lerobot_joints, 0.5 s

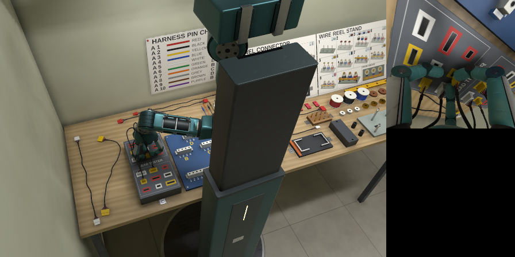R joints -65 -10 107 -29 -81 -113, 223 229 828, -12 5 -99, -99 1 12, 25, tips 0 -23 138, 13 8 134, -21 12 137. Torso joints 775. Base. Camera -611 385 1924, 61 -26 -75, -37 -93 2
{"j1.pos": -64.9, "j2.pos": -9.7, "j3.pos": 106.8, "j4.pos": -28.8, "j5.pos": -81.0, "j6.pos": -113.1, "grip.pos": 17, "thumb_x.pos": 0.0, "thumb_y.pos": -23.1, "thumb_z.pos": 137.7, "index_x.pos": 13.2, "index_y.pos": 7.6, "index_z.pos": 133.9, "middle_x.pos": -20.6, "middle_y.pos": 11.9, "middle_z.pos": 136.8, "t1.pos": 774.9, "forward.pos": 0.0, "left.pos": 0.0, "turn_left.pos": 0.0}

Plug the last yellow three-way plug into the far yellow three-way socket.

{"j1.pos": -59.8, "j2.pos": -6.2, "j3.pos": 108.3, "j4.pos": -22.0, "j5.pos": -89.2, "j6.pos": -120.5, "grip.pos": 19, "thumb_x.pos": 0.0, "thumb_y.pos": -21.8, "thumb_z.pos": 137.2, "index_x.pos": 19.3, "index_y.pos": 11.6, "index_z.pos": 137.0, "middle_x.pos": -19.7, "middle_y.pos": 12.0, "middle_z.pos": 136.2, "t1.pos": 775.0, "forward.pos": -0.1, "left.pos": 0.0, "turn_left.pos": 0.0}
